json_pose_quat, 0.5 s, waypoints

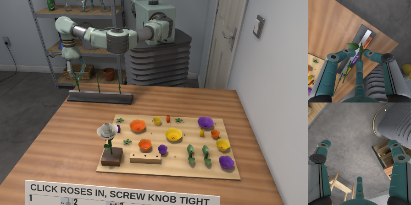R 349 -401 343, 0 0 -100, 0 100 0, 142, tips 0 -82 147, 71 41 147, -71 41 147. L 548 246 154, 3 6 -100, 57 -82 -3, 24, tips 0 20 147, 17 -10 146, -17 -10 147. Base. Camera 492 1307 672, -28 -76 -58, -94 34 0
{"right": {"position": [0.349, -0.401, 0.343], "rotation": [0.001, 0.000, -1.000, -0.001], "gripper": 0.142, "thumb": [0.000, -0.082, 0.147], "index": [0.071, 0.041, 0.147], "middle": [-0.071, 0.041, 0.147]}, "left": {"position": [0.548, 0.246, 0.154], "rotation": [0.026, -0.953, -0.301, -0.026], "gripper": 0.024, "thumb": [0.000, 0.020, 0.147], "index": [0.017, -0.010, 0.146], "middle": [-0.017, -0.010, 0.147]}, "base": [0.000, 0.000, 0.000]}

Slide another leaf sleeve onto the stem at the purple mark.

{"right": {"position": [0.348, -0.400, 0.343], "rotation": [0.000, 0.000, -1.000, -0.001]}, "left": {"position": [0.489, 0.341, 0.212], "rotation": [0.028, -0.957, -0.288, -0.024], "thumb": [0.000, 0.019, 0.147], "index": [0.018, -0.010, 0.146], "middle": [-0.018, -0.010, 0.147]}}
